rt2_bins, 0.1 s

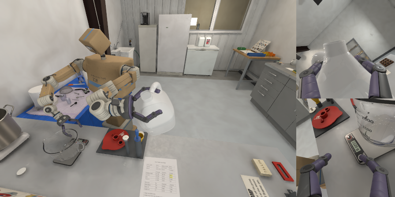R 438 -34 70, -6 69 -73, 93 -22 -29, 74, tips 0 -46 146, 0 45 147. L 475 644 549, -25 94 24, 73 35 -59, 61, tips 0 31 146, 0 -47 143. Base. Camera 809 758 807, -76 -34 -56, -41 91 -1

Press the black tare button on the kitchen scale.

0 128 128 128 128 128 128 104 128 128 128 128 128 128 128 128 128 128 128 128 126 128 128 128 128 128 128 128 128 128
